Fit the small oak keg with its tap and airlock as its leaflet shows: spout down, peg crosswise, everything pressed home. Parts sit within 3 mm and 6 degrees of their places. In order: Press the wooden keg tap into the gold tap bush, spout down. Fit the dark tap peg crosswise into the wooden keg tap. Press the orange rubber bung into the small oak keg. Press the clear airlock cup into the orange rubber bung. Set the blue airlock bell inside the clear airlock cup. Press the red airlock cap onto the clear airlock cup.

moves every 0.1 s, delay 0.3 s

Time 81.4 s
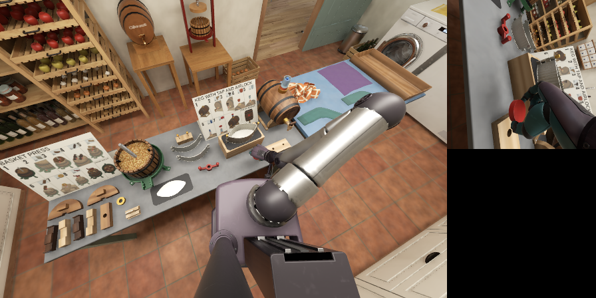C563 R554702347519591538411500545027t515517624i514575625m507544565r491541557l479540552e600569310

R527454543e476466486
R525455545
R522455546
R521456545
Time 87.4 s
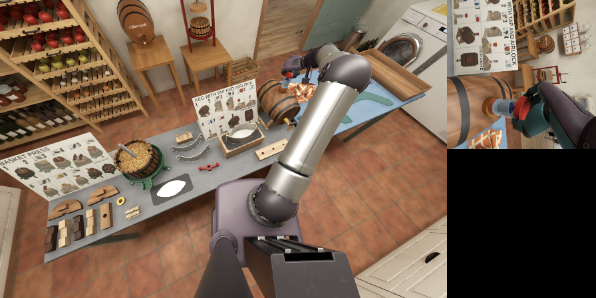C563 R593640436529586543412506547017t517524623i516567624m507545562r490543556l478542551e572561328

R500498499503500492500i502487497
R500498499503500492500
R499499498503500493500
R500499498503500494500
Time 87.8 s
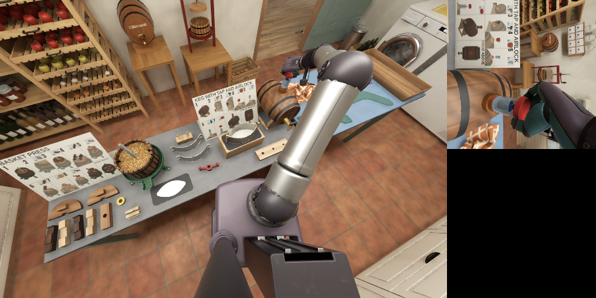C563 R593640436537581546413513548018t517523624i515568625m507545562r489543556l478542550e569558327

R500502498502500495500
R500505499
R499509499t500516496
R500513499500500500500t500518496i502487497
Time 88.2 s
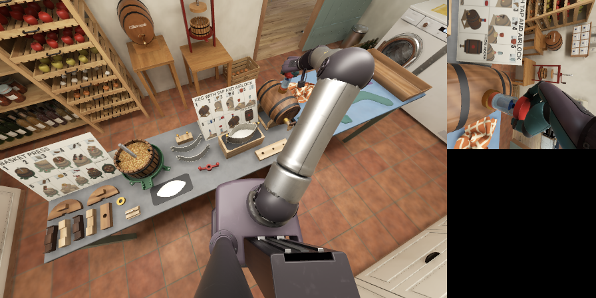C563 R594639436543576549414518548018t517523624i516568624m507545562r489543556l478542550e568556326

R500514498t500520495i502484496
R500512498t500522494i502481495
R500511497t502524493i503480494
R500513498e508507503
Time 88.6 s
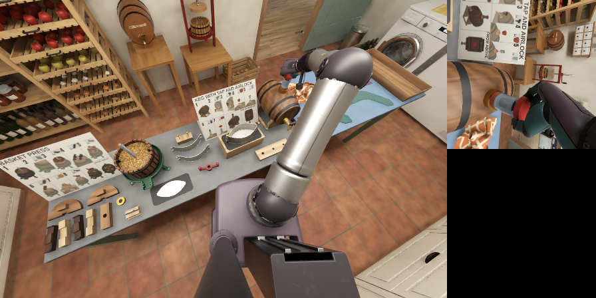C563 R594642437544575549415519548018t517523624i516568624m507545562r489543556l478542550e568556326

R500513498e507507502
hold
hold
R500508497
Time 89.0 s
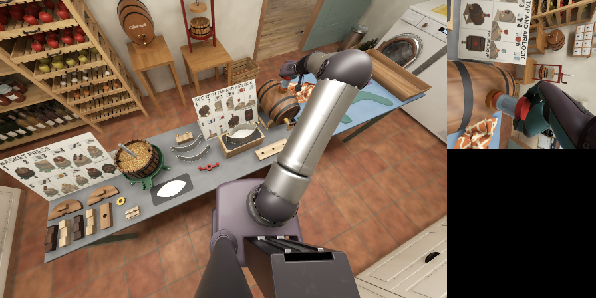C563 R594644437545575549415519549017t513523624i515566624m507545562r489543556l478542550e569558327

R500504497
R500499497
R500495496t506524493i502482495
R500493496
R500493496
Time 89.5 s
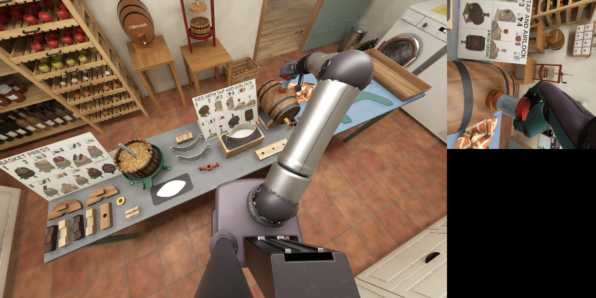C563 R594644437544575549415519549017t513523624i516567624m507545563r489543556l478542550e570558327

hold
hold
hold
R499497498t501523493
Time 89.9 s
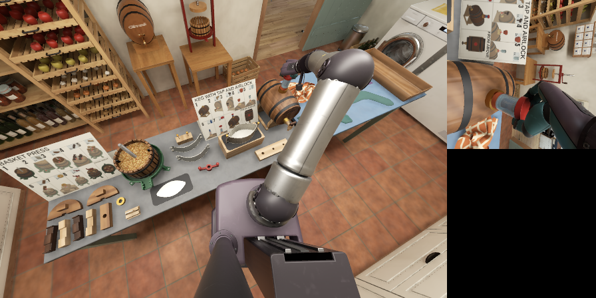C563 R594643436544575549414519548017t516524624i515567624m507545563r489543556l478542550e569557326

hold
R499495498
R499493498
R499492498
hold
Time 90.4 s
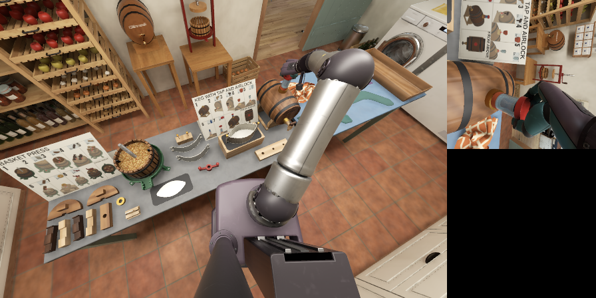C563 R594643436544575549414519548017t517524624i515567624m507545563r489543556l478542550e569557326

hold
hold
R500496500t500523493i504480494
R501493502
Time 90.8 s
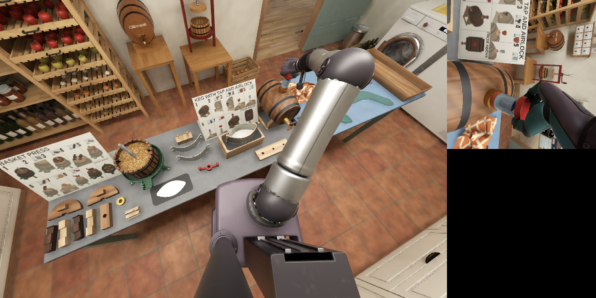C563 R594641436544575549414519548017t517524624i515567624m507545563r489543556l478542550e568556326

R501489503
R501484503
R500479502t501516496i500489497
R500476501i499490498
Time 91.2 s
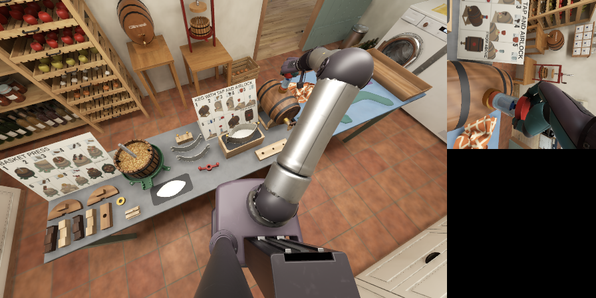C563 R594640437544575549414519548016t515524624i517566624m507545562r489543556l478542550e568556326

R500482500i500490498
R500490499
hold
hold
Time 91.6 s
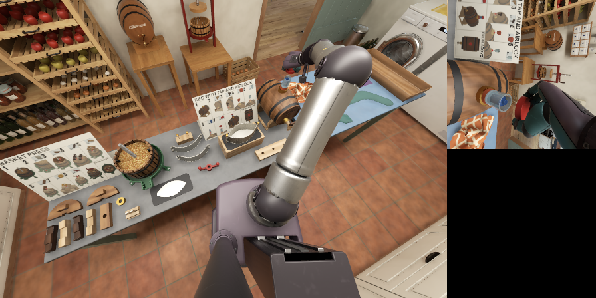C563 R594634438544575549414519548017t515523624i516567624m507545562r489543556l478542550e566555326

hold
R505498488
R512498476501501500500e510488483
R521499460502503501500
R527502450503504501500
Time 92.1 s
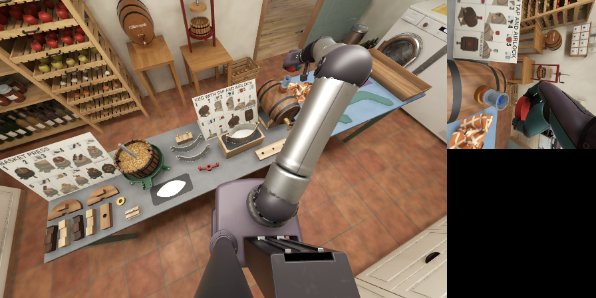C563 R594632438544575549414519548017t515523624i516567624m507545562r489543556l478542550e566555325

R530509444503504502500
R531516443503504501500t502517496i501487497
R530524445503505501500t502516496i501488497e529492465
R530530447503506501500t502517496i501487497
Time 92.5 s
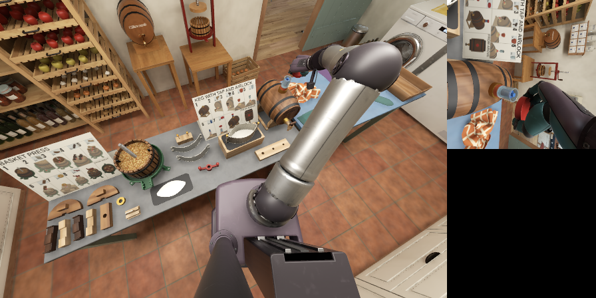C563 R601632425545575549416517551017t515523624i516567624m507545562r489543556l478542550e569549317

R529536450504506502500t502516496i501489497
R528541453504506502500
R526545457504506502500
R525548460504506501500e551529467
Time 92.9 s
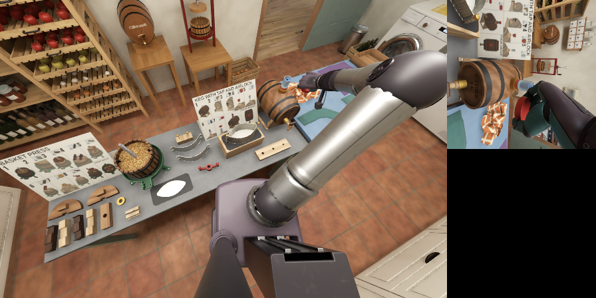C563 R613643405547573549419513558017t515523624i516567624m507545562r489543556l478542550e582546302

R523551462504505501500e555538464
R522553464504505501500e557548459
R521555467504505501500e556558456
R519557471504505501500e554570453
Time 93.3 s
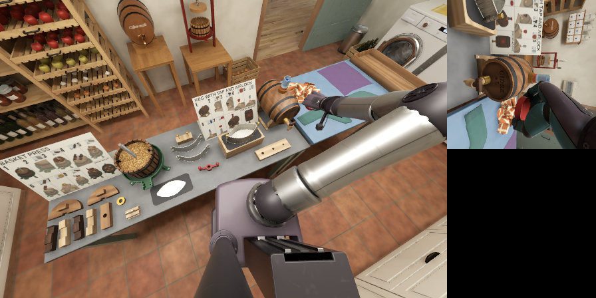C563 R621657392549572549423509563017t516523624i516567624m507545562r489543556l478542550e594551294

R517559477504505501500e549582451
R514560482504505501500e541593450
R509554490503504500500e530597454
R503547496502503501500e517577473
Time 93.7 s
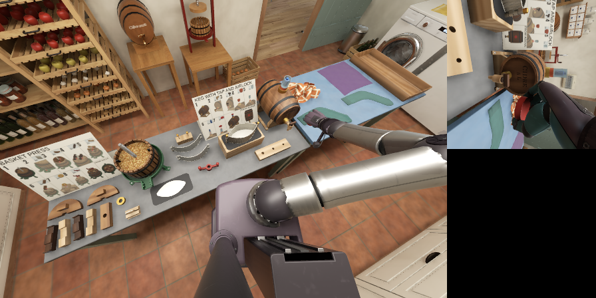C563 R628676381551570549427505568017t516523624i516567624m507545562r489543556l478542550e613570280

R501540501502502500500t501519495i501487497e506537504
R501542503502502500500t501516496i501490498e501517526
R502548505502502499500e501521530
R501552505501503500500i501489498e501535522
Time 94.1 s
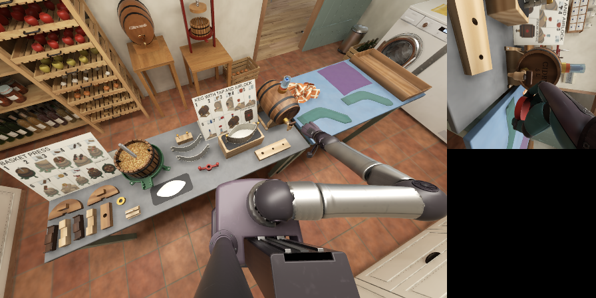C563 R631695378552570549431502572017t516523624i516567624m507545562r489543556l478542550e624601265

R500550503501502500500t501518496i501488498
R499545501t501520494i501485496
R500536500t501518496i501487497
R499527499t501516496i501488497
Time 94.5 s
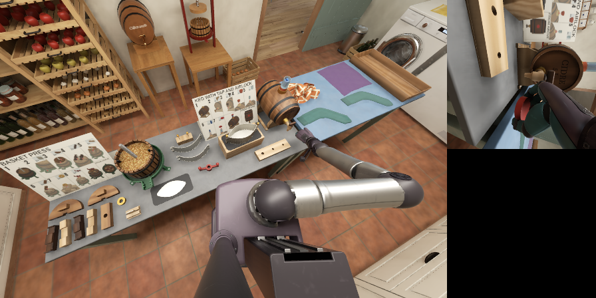C563 R632714380554569549433500574017t516523624i516567624m507545562r489543556l478542550e625614274

Ri501489498
R499505499
hold
hold
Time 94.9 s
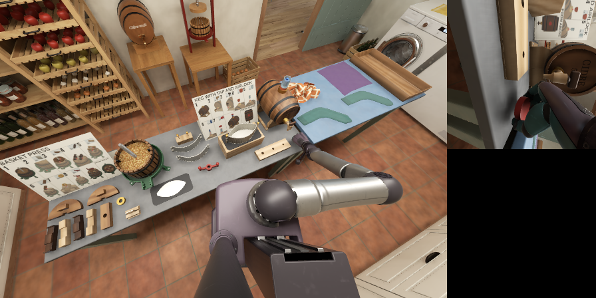C563 R632724380554568549433500574017t516523624i516567624m507545562r489543556l478542550e624621276

hold
hold
R499499500
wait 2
R499498500t500508499i501494499
Rt500499500i500499500
R499497500t500498500i500502500
R499495499t500497500i500504500
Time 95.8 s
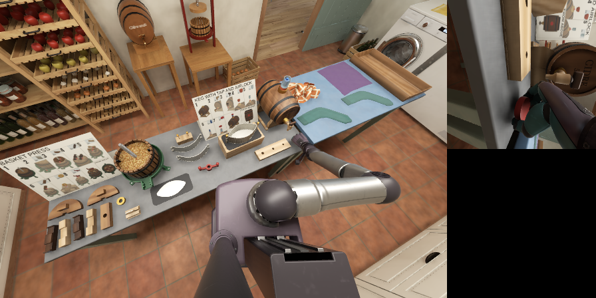C563 R632725380554568549433500574018t516523624i516568625m507545562r489543556l478542550e624622277

R499486499t500491500i500512500m500500502r500499502l500499501
R499474498t500480500i500523500m500499505r500498506l500499503e502481492
R498460496t500484500i500517500m500500507r500499504l501498506e503469487
R496449493499500501500t500491500m500500506r501498504l501499504e502459484
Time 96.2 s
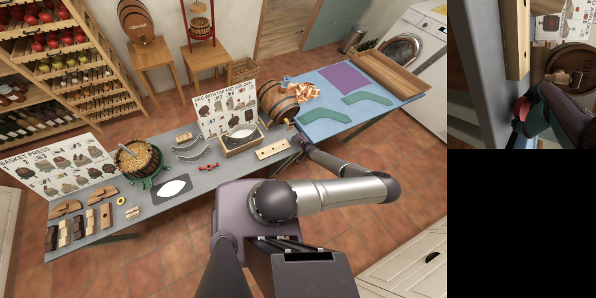C563 R632723380554568549433500574025t515518624i516573625m507545563r489542556l478541551e624620276

R493441490499499502500m499500506r500499505e500451480
R490435489498499502500i499500500m499499505l500500502e496444481
R484436494497499503500e492444487
R478434504497499503500r500500502
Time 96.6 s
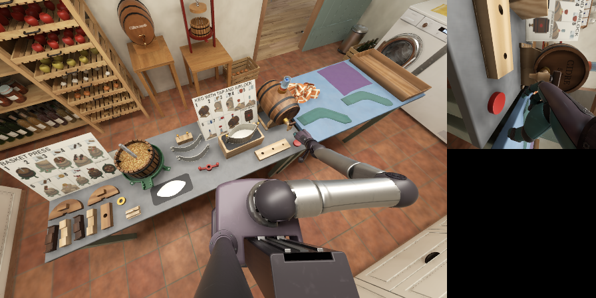C563 R631709379554569549433500574049t515503624i516590625m507544570r490540562l478540556e625609272

R473437514497498503500l500500502
R471440520497498503500
R469441524497498503500
R468442526497499503500l501500501
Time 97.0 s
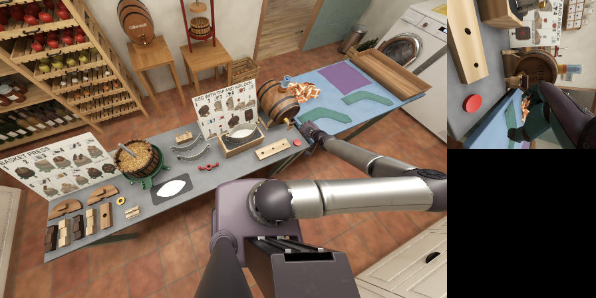C563 R626688378551572547432500573049t515503624i515590625m506543574r490540565l478540557e623592269

R468444528497499502500
R467445530497499502500
R467447532498499503500
R467448534498499503500
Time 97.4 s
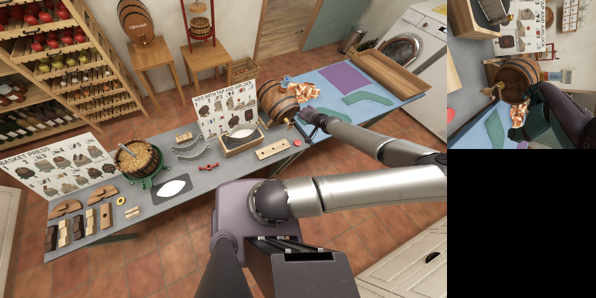C563 R616668386547575545431500572049t515503624i515590625m506543574r490540566l478539559e617577273

R466451537498498503500
R466453539498498502500
R465458543498499502500
R465463547498499502500
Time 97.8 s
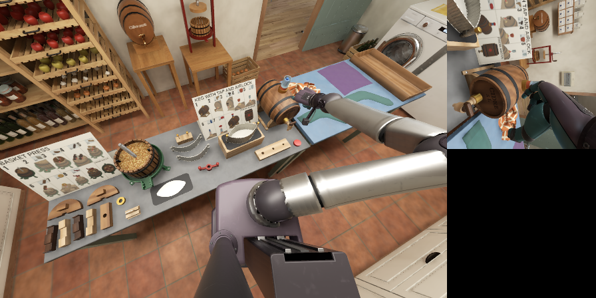C563 R605650398544578544430500571049t515503624i515590625m506543574r490540566l479539559e611567279

R466472551498499502500
R469480551499499502500
R480495544
R492506533500500501500
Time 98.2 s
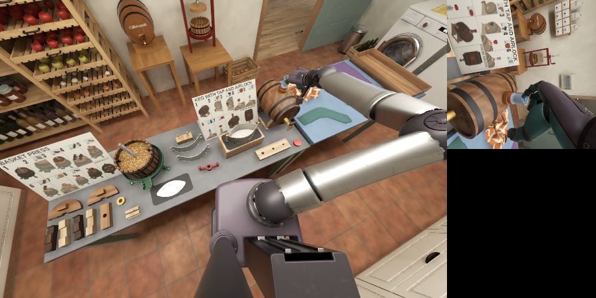C563 R593636413542581542429500570049t515503624i515590625m506543574r490540566l479539559e606563290

R500510518
hold
hold
hold
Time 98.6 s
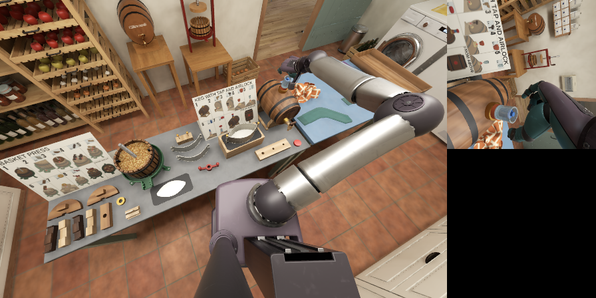C563 R587635428540582541428500570049t515503624i515590625m506543574r490540566l479539559e602568305

hold
R503507503t499506500i500493500
R507514507
R510521510t500505500i501494500
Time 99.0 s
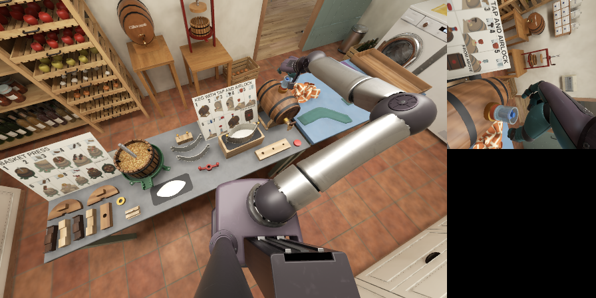C563 R587636429540582541428500570049t515503624i515590625m506543574r490540566l479539559e602568306

R510522510t500505500i500494500
R508517508t500504500i500494500
R505512505t500504500
Rt500504500i500495500
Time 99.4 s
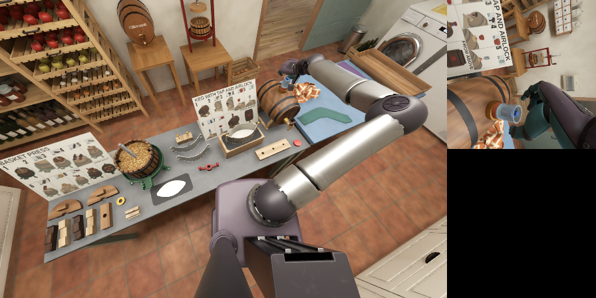C563 R590642432540582541428500570038t515509624i515582625m506543574r490540566l479539559e603574309

Rt500504500i500495500
Rt500504500
Rt500504500i500496500
Rt500504500i500496500
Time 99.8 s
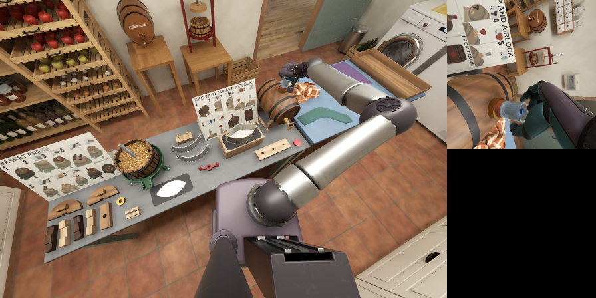C563 R592645434540582541428500570030t515514624i515576625m506543574r490540566l479539559e604576311

Rt500504500i500496500
Rt500504500i500501500
Rt501505499i501495499
Rt501516497i502484496m500500498r500501498l500500498
R499500500t502525493i503474492m501500497r500500497
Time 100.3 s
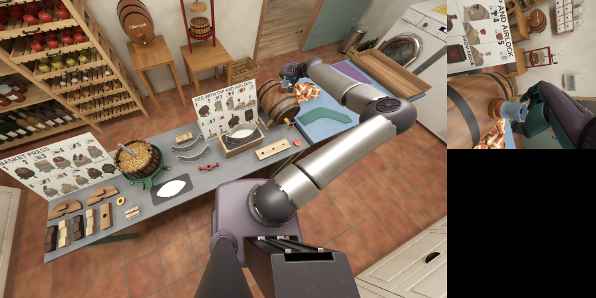C563 R592645434540582541428500570023t515519624i515573625m506543574r490540566l479539559e604576311

R499501501t502527493i503473492l501500497
R499503502t502528492i504473491m500500497r500500497
R500505502i504473492m500500497r500500497l501501498
R500507503i504474492m500500497r500500497l500500498
R500509503m500500497r500500497l500500498
R500509502
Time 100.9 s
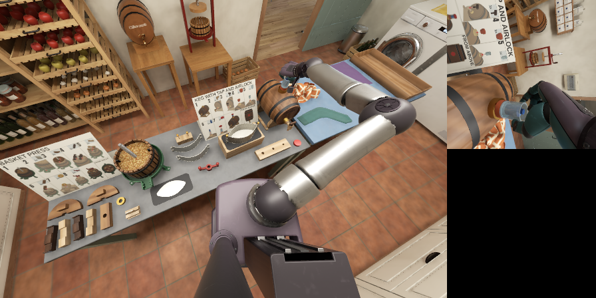C563 R592645434540582541428500570022t515520624i515570625m507543570r490540563l479540556e604577311

R499509501t505527492i503473491m500500497r500501497l500501498
hold
R500508501499499500500
Rt507529493m500501498r500501498l500501498
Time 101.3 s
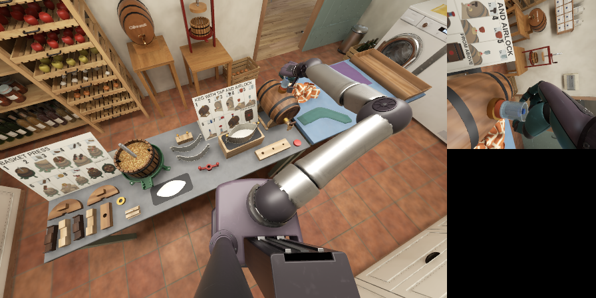C563 R592646436540582542428499570021t513521624i516571625m506543566r490540559l479540554e604578313

R500504500
R500501499
R500499498t507529492i504475492m500501499r500502499
R500498498
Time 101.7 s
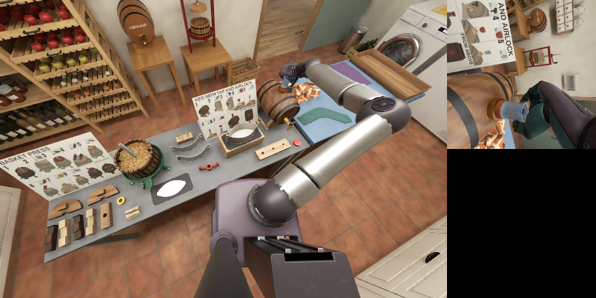C563 R592646436540582542428500569022t513520624i515570625m506544564r490541557l478541552e604578313

hold
hold
hold
R499499498t502514497i502486497
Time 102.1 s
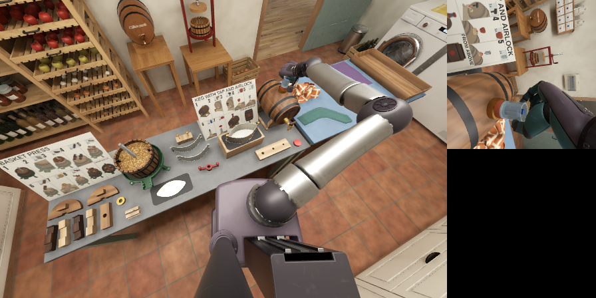C563 R592646435540582541428500569022t515520624i515570625m506545562r490543556l478542551e604577312

R499498498t500499500i500499500
R498498498t500498500i500502500
R498496497t500496500i500503500
R494489493t500491500i500510500m500499503r500499502l500499501e500493495
R491481488t500483500i500520500m500499506r500498506l501497503e499486490
R492474477500501500500t500486500i500516500r500499504l501498505e499476480
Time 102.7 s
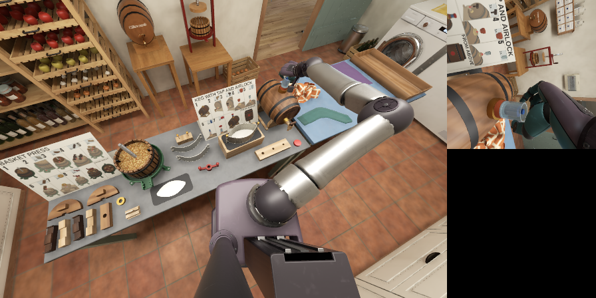C563 R592645435540582541428500569027t515518624i515574625m506545562r490543556l478542551e604577312

R498473467500502500500t500492500i500508500m500500506r500497504
R509479455500503500500m500500506r500499505l500500502
R519489447500504500500m500499505l500500502
R525504444500504500500
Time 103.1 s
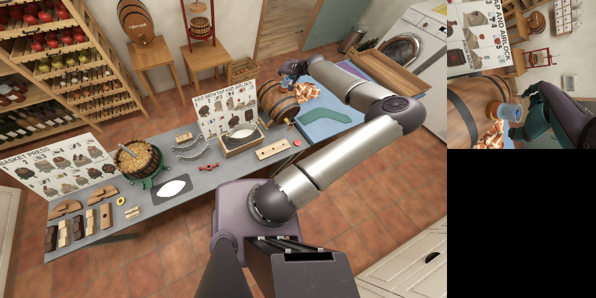C563 R590638428540582541429500570050t515502624i515591625m506544569r490541561l479539555e603570305

R526517445500505500500m500500501r500500502l500500502
R525529449500505500500l500500502
R523536452500506500500
R522541454499506500500l500500502
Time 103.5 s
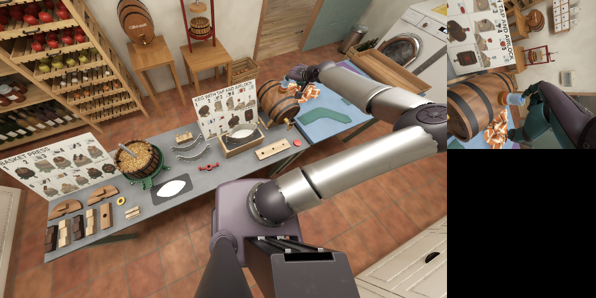C563 R597638411542582540432500573050t515502624i515591626m506543574r491540565l479539557e605562290

R521544456499505500500
R520546458500505500500
R519547460500505500500
R519549462500505500500
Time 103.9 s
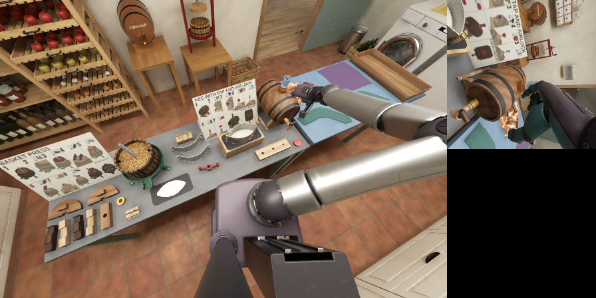C563 R604649396545582537437500577050t515502624i515591626m506544574r491540566l478539559e605559283

R517551464500505500500
R516554467500505500500
R515555470500505499500
R512558476500505499500
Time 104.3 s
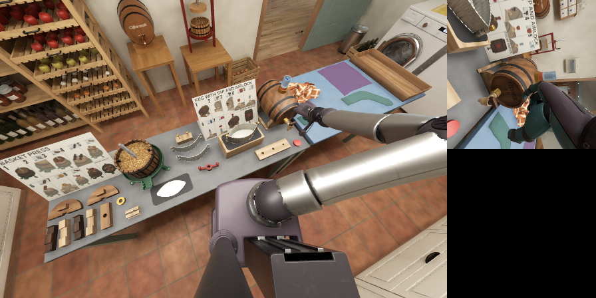C563 R611666383546582534441500581050t515502624i515591626m506544574r491540566l478539560e604558283

R510560481500505499500
R508562488500504500500
R509561493500503500500
R511559499500502500500
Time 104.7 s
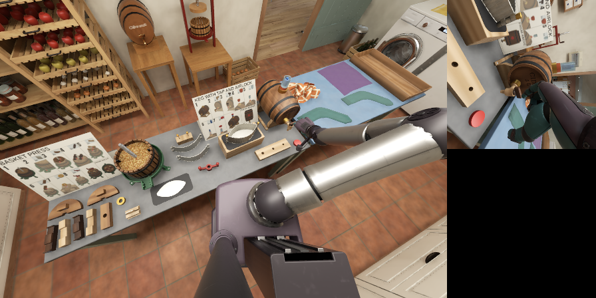C563 R617688373549581531447499585050t515502624i515591626m506544574r491540566l478539560e607566294

R514554503
R514545506500501499500e513545509
R514534506
R510520504
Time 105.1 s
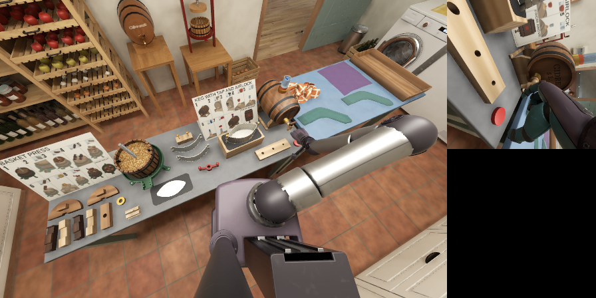C563 R620709371549582530449500586050t515502624i515591626m506544574r491540566l478539560e613583301

hold
hold
hold
R503506502t500506500i500496500
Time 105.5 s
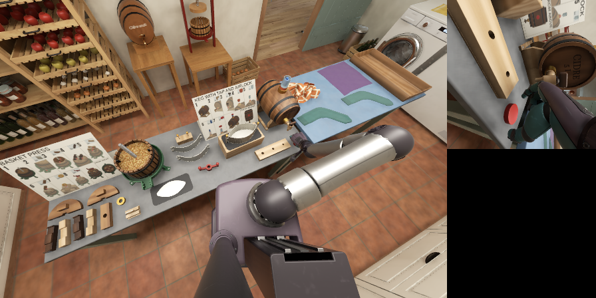C563 R624719373550581529450500586050t515502624i515591626m506544574r491540566l478539560e615593302

R507514505
R509517506t500506500i500496500
R507515505t500505500i500496500
R504508503t500505500i500496500
